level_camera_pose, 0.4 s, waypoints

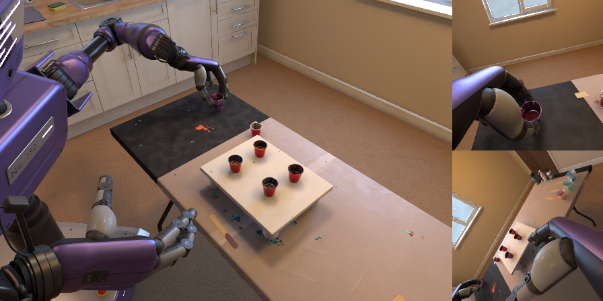R -180 558 462, 7 26 96, 89 41 -18, 168, tips 26 -19 216, 37 182 218, 7 183 219, -22 184 213, -49 181 180. L -55 809 1286, 31 92 -25, -64 1 -77, 48, tips 26 -43 218, 42 -118 220, 11 -116 219, -18 -75 98, -39 -73 89. Camera 1617, -1 66 75, 100 1 0
R455640365507526596589541482168t500500500i500500500m500500500r500500500l500500500 L486702571531592475436501423048t500500500i500500500m500500500r500500500l500500500

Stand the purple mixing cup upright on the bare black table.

R455639365507526596589541482168 L486704571531592476436501423033t501492499i500505499m500503499l501501500
